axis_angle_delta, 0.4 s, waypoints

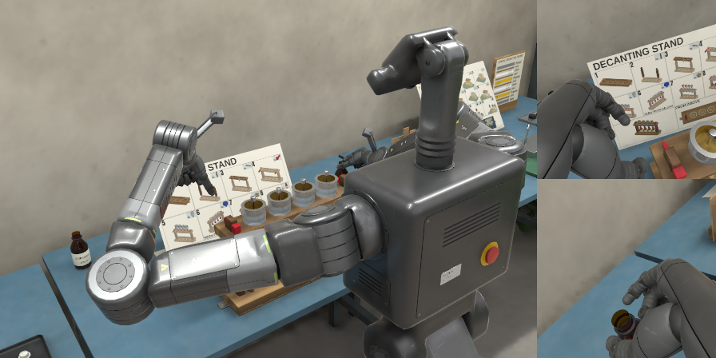R 715 -420 109, 75 44 -50, 50 -86 0, 25, tips 15 19 124, 16 75 125, 6 44 74, -10 40 66, -21 39 60. L 440 232 348, 0 -42 -91, -100 0 0, 26, tips 15 -18 124, 15 -75 126, 6 -43 74, -10 -41 66, -22 -39 59. Base. Camera -561 690 910, 75 -48 -45, -55 -83 -4

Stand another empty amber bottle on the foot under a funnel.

right rotation: -0.51 -0.17 -0.84 0.4; gripper: 1.8; thumb: 0.0 0.5 0.0; index: 0.0 -0.5 0.0; middle: 0.0 0.0 0.0; ring: 0.0 0.0 -0.1; little: 0.1 0.0 -0.1
left position: 0.0 0.0 0.0; gripper: 2.6; thumb: 0.0 0.0 0.0; index: 0.1 0.0 0.0; middle: 0.0 0.0 0.0; ring: 0.0 0.0 0.0; little: 0.0 0.0 0.0
base: -0.1 0.0 0.0
